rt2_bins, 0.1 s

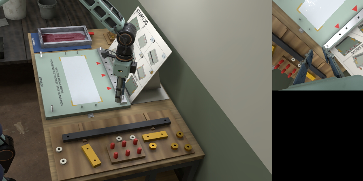R 590 -85 100, 0 1 -100, 50 87 1, 41. Base. Camera 241 -1023 943, 32 71 -63, 94 -32 12

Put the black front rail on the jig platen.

0 126 109 128 127 128 150 180 128 128 128
